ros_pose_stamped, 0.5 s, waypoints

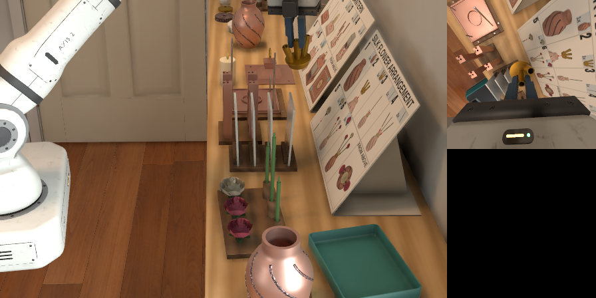R 703 273 1045, 12 2 -99, 88 -46 9, 14. Base. Camera 327 -1159 1613, 12 86 -50, 99 -14 0
pose: {position: {x: 0.7032, y: 0.2734, z: 1.0454}, orientation: {x: 0.853, y: 0.518, z: 0.056, w: 0.020}}
gripper: {position: 0.0144}
base: {forward: 0.0000, left: 0.0000, turn_left: 0.000}

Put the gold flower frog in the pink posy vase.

pose: {position: {x: 0.6709, y: 0.0989, z: 1.0656}, orientation: {x: 0.735, y: 0.676, z: 0.032, w: 0.044}}
gripper: {position: 0.0005}
base: {forward: -0.0001, left: 0.0000, turn_left: 0.000}
